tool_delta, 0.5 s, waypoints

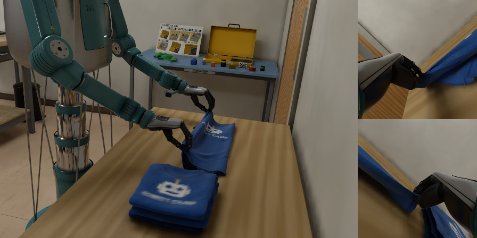R 47 468 1028, 51 85 -12, 83 -53 -19, 0, tips 13 45 122, 23 54 124, 5 58 125. L 158 468 1442, 51 85 -12, -83 52 20, 0, tips 17 -43 122, 23 -58 125, 4 -57 124. Base. Camera 535, 2 34 94, 100 -7 0

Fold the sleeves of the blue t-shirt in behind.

R500475503499499501500t507530482i497480490m500486493 L501527501501500500500t503469482i496523488m501512494
